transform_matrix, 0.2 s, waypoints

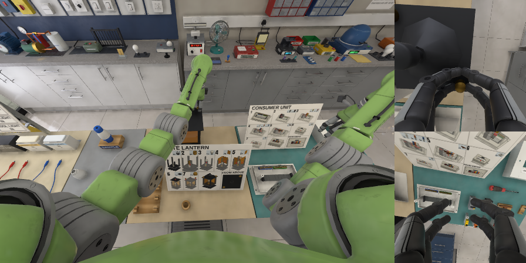R 403 -607 315, 0 0 -100, 19 -98 0, 39, tips 18 -27 147, 18 28 146, -18 28 146, -18 -28 146. L 644 -18 243, -1 11 -99, 100 3 0, 0, tips 18 8 143, 18 -4 142, -18 -16 146, -18 17 146. Base. Head -2 56. Camera 105 -5 800, 55 -2 -83, -4 -100 0
right matrix: 0.982 0.187 0.004 0.403 0.187 -0.982 0.005 -0.607 0.005 -0.004 -1.000 0.315; gripper: 0.039; thumb: 0.018 -0.027 0.147; index: 0.018 0.028 0.146; middle: -0.018 0.028 0.146; ring: -0.018 -0.028 0.146
left matrix: -0.030 1.000 -0.008 0.644 0.993 0.031 0.113 -0.018 0.113 -0.005 -0.994 0.243; gripper: 0.000; thumb: 0.018 0.008 0.143; index: 0.018 -0.004 0.142; middle: -0.018 -0.016 0.146; ring: -0.018 0.017 0.146
base: 0.000 0.000 0.000
head: -0.042 0.980

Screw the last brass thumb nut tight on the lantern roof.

right matrix: 0.982 0.187 0.003 0.403 0.187 -0.982 0.006 -0.607 0.004 -0.005 -1.000 0.314; middle: -0.018 0.027 0.146; ring: -0.018 -0.027 0.146
left matrix: 0.472 0.880 0.055 0.652 0.874 -0.475 0.101 -0.021 0.115 0.001 -0.993 0.243; thumb: 0.018 0.004 0.141; index: 0.018 0.001 0.140; middle: -0.018 0.004 0.138; ring: -0.018 -0.003 0.138
